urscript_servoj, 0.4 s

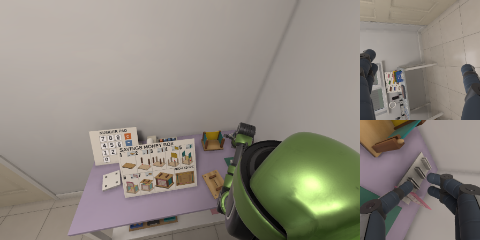R joints 59 16 103 5 -109 2, 399 -712 148, 45 -62 -64, 29 -58 76, 21, tips 0 -19 145, 12 19 146, -12 19 146. L joints 36 -7 135 0 -104 0, 446 487 201, 73 53 -44, -36 -26 -90, 126, tips 0 75 145, 12 -74 147, -12 -74 147. Torso joints 578. Base. Head -35 40. Camera 102 -50 834, 63 -44 -64, -57 -82 0
servoj([1.0285, 0.2873, 1.7969, 0.0933, -1.9109, 0.0272]) # right
rq_move(213) # right
set_thumb([0.000, -0.019, 0.145]) # right
set_index([0.012, 0.019, 0.146]) # right
set_middle([-0.012, 0.019, 0.146]) # right
servoj([0.6330, -0.1276, 2.3605, -0.0006, -1.8186, -0.0077]) # left
rq_move(0) # left
set_thumb([0.000, 0.075, 0.145]) # left
set_index([0.012, -0.074, 0.147]) # left
set_middle([-0.012, -0.074, 0.147]) # left
set_torso([0.578])
set_base([0.000, 0.000, 0.0000])
set_head([-0.6117, 0.6919])

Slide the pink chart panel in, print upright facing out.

servoj([1.1506, 0.2672, 1.7845, 0.5134, -1.7181, 0.7294]) # right
set_base([0.000, 0.000, 0.0004])
